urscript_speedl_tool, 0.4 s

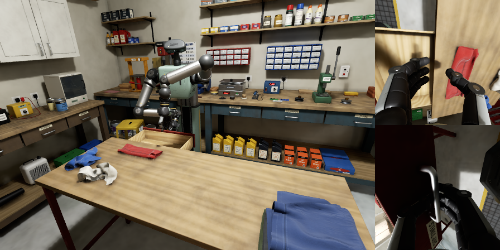R -194 737 1574, -28 71 -64, 30 70 65, 0, tips 0 -13 145, 23 3 147, 0 5 145, -23 4 147. L -181 497 1201, -9 98 -19, -41 -21 -89, 34, tips 0 26 145, 23 -25 147, 0 -25 147, -23 -25 147. Base. Camera 1463, -2 37 93, 100 5 0

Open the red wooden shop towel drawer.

speedl(in_tool([0.001, 0.000, 0.002, 0.00, 0.00, 0.00]), a=5) # right
rq_move(230) # right
set_thumb([0.000, -0.021, 0.000]) # right
set_index([0.000, 0.026, -0.001]) # right
set_middle([0.000, 0.024, 0.000]) # right
set_ring([0.000, 0.024, -0.001]) # right
speedl(in_tool([0.000, 0.000, 0.000, 0.00, 0.00, 0.00]), a=5) # left
rq_move(187) # left
set_thumb([0.000, 0.000, 0.000]) # left
set_index([0.000, 0.000, 0.000]) # left
set_middle([0.000, 0.000, 0.000]) # left
set_ring([0.000, 0.000, 0.000]) # left
set_base([0.000, 0.000, 0.000])
